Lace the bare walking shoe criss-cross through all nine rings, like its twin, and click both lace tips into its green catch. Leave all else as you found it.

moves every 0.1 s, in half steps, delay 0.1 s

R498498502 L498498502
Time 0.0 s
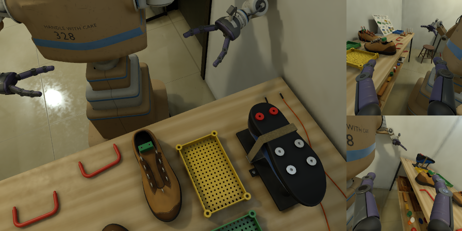C561 R389654369599507511512466407126t500426646i500574647e293676402 L516654397421516441439490579126t500575646i500426647e535648485

B503496505
B508485515
B514475525
B515474526
B511482518
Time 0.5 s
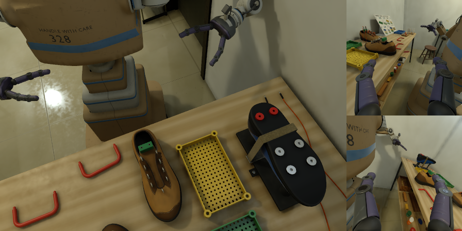C561 R385654363598507516518466407126t500426646i500574647e288676390 L510654397425516436435490575126t500575646i500426647e525648487

L504498502 B505492512
B503495520
B505493538
B507489553
B509487564
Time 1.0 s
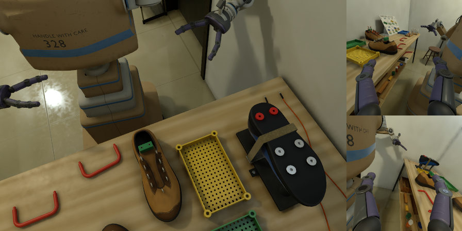C561 R391654357596508529529466411126t500426646i500574647e290676374 L510654407433516427426490566126t500575646i500426647e515648496

B509487564
B508488559
B506490546
B503494529
hold
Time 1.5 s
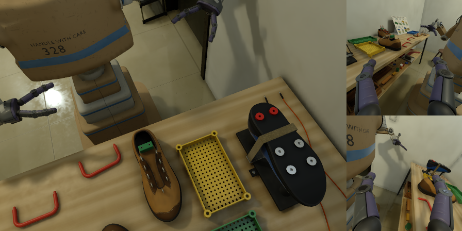C561 R399654352590507544543466416126t500426646i500574647e298676351 L509654421446516417416490553126t500575646i500426647e498648511

hold
hold
hold
hold
hold
hold
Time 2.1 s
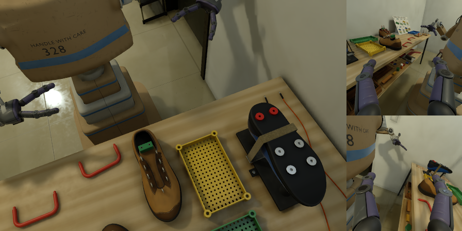C561 R400654352590508544543466416126t500426646i500574647e298676350 L509654421446516417416490553126t500575646i500426647e498648511

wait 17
R500492496484494488500 L484492484496510478500
R502486490468488477500 L472488468489522454500
R504484484460486469500 L463486455485530438500
R506484484457486467500 L461486455483532436500
R506482486455486465500 L457484451481538430500
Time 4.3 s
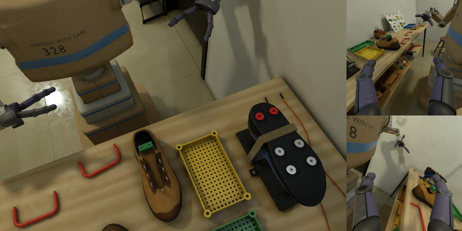C561 R400651350587503549542443430126t500426646i500574647e302675346 L504653414441529425427520565126t500575646i500426647e506643507

R504482486455488465500 L455484449479542428500
R504484486460490469500 L461486453479542436500e563470443
R502488488468492475500 L467490463481536446500
R502488492472492478500 L473490466483534452500
R502488492474494478500 L471490466483534454500
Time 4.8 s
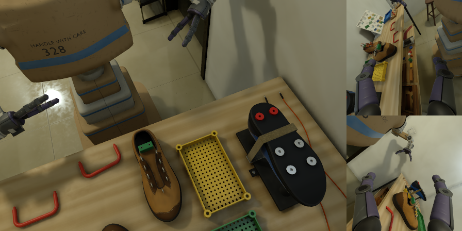C561 R402648346582498558527413458126t500426646i500574647e306671340 L495651403440552439476560576126t500575646i500426647e520635495

R502488490472494476500 L471490464481538452500
R502488490472494474500 L471492462481540450500
R502488490470494474500 L469490460479544448500
R504488490470494474500 L469492460479546448500
R504488490468494473500 L469492460479550446500
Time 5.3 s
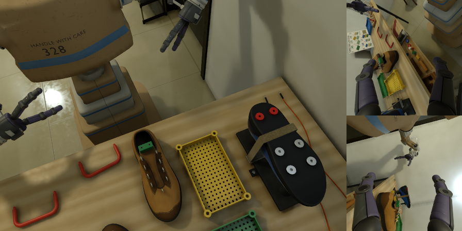C561 R403645344578496563508402483126t500426646i500574647e309667335 L488650393447569451532570563126t500575646i500426647e531624476

R504486490468494473500 L469492458479552446500
R504486488466494473500 L469492456479556446500
R504486488466494471500 L467494457479558444500
R502488488466494469500 L469494458481558444500e489428408
R504486488463494467500 L469494458481562444500e473414418
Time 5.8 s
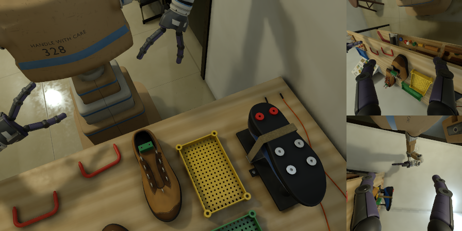C561 R404642340572495569480403515126t500426646i500574647e312660330 L480649381464585461588545517126t500575646i500426647e533609451

R504486488463494467500 L471494458483562444500e463410431
R504484488463494467500 L471496456483564444500e455418431
R504484488461496467500 L471498456483566444500e447422433
R506484488459496465500 L473498458487566446500e443430439
R506486488459496465500 L475498462487564448500
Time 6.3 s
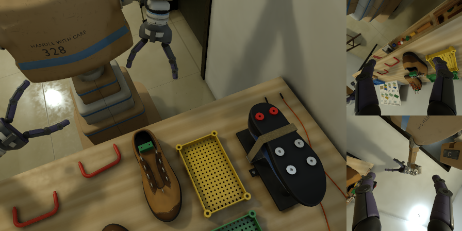C561 R406639337568497573454421540126t500426646i500574647e316649324 L475649370485592463593501464126t500575646i500426647e521587434

R506486488461494465500 L477500462489564448500e439450447
R506484486459494465500 L479502462491564448500e435450455
R506484486457494463500 L479500462491564448500
R506486488457496463500 L481502466493562450500
R508486488457496463500 L483502466493560452500
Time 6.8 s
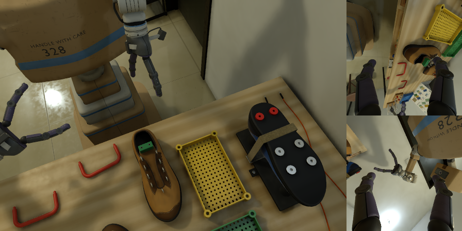C561 R407636333564503577430459559126t500426646i500574647e319636321 L470650360506591459550462422126t500575646i500426647e505576421

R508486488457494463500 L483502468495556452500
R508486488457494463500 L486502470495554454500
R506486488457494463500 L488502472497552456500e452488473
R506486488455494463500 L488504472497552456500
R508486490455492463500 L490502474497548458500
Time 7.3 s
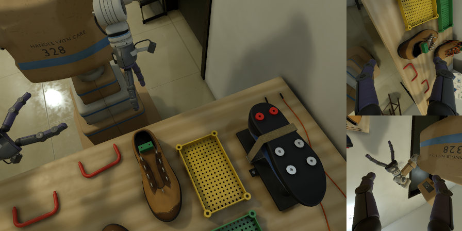C561 R409634328561512578421513560126t500426646i500574647e322624320 L466651350522584450483452414126t500575646i500426647e492572413

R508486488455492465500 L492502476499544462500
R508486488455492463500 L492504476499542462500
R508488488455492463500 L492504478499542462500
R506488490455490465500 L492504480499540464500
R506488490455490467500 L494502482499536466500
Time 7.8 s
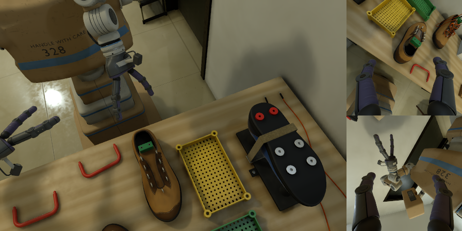C561 R410631324561522577429558539126t500426646i500574647e324615321 L464652343528575440438467429126t500575646i500426647e484572408

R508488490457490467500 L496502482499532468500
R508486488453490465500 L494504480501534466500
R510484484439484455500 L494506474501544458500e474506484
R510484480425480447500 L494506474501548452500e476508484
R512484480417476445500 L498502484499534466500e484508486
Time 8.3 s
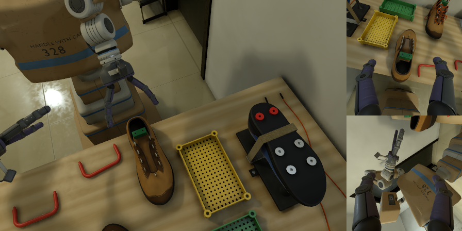C561 R412629320561533572451587501126t500426646i500574647e326606323 L463653337530567432413491452126t500575646i500426647e477573404

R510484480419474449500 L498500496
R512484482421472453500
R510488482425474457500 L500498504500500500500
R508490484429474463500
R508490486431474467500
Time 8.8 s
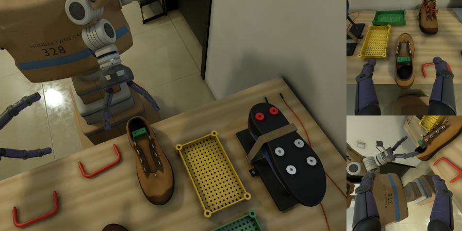C561 R415627314565551557498576435126t500426646i500574647e326595327 L462654335530564430408500461126t500575646i500426647e476574403

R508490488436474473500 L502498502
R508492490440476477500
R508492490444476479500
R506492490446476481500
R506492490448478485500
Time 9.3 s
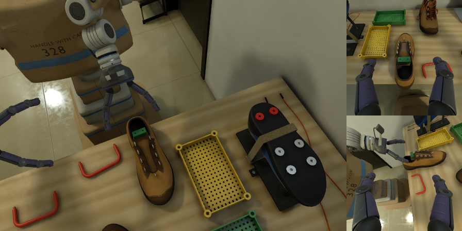C561 R417625310567562541529528409126t500426646i500574647e327585333 L462654335530564430408500461126t500575646i500426647e476574403

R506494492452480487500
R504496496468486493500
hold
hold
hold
